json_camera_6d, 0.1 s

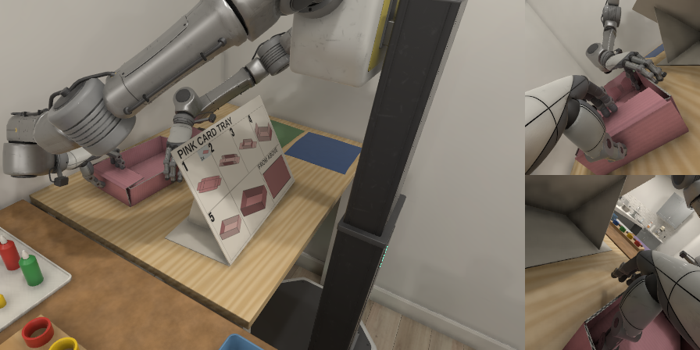R -252 -10 1091, -10 95 31, -4 30 -95, 104, tips 9 -10 132, 25 110 135, 6 113 135, -12 113 131. L -432 -3 990, 19 53 82, -50 77 -39, 54, tips 13 -15 135, 25 -86 136, 7 -85 135, -11 -87 131. Base. Camera 630, 7 -84 -54
{"right": {"position": [-0.252, -0.010, 1.091], "rotation": [0.994, 0.107, -0.009, -0.041, 0.303, -0.952], "gripper": 0.104, "thumb": [0.009, -0.010, 0.132], "index": [0.025, 0.110, 0.135], "middle": [0.006, 0.113, 0.135], "ring": [-0.012, 0.113, 0.131]}, "left": {"position": [-0.432, -0.003, 0.990], "rotation": [0.843, 0.341, -0.415, -0.503, 0.773, -0.386], "gripper": 0.054, "thumb": [0.013, -0.015, 0.135], "index": [0.025, -0.086, 0.136], "middle": [0.007, -0.085, 0.135], "ring": [-0.011, -0.087, 0.131]}, "base": [0.000, 0.000, 0.000]}

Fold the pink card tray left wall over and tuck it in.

{"right": {"position": [-0.252, -0.007, 1.092], "rotation": [0.994, 0.105, -0.021, -0.050, 0.285, -0.957], "gripper": 0.102, "thumb": [0.010, -0.007, 0.133], "index": [0.025, 0.113, 0.134], "middle": [0.007, 0.112, 0.135], "ring": [-0.014, 0.113, 0.131]}, "left": {"position": [-0.431, -0.002, 0.997], "rotation": [0.832, 0.349, -0.432, -0.526, 0.745, -0.411], "gripper": 0.054, "thumb": [0.013, -0.016, 0.134], "index": [0.025, -0.086, 0.136], "middle": [0.007, -0.085, 0.135], "ring": [-0.011, -0.087, 0.131]}, "base": [0.000, 0.000, 0.000]}
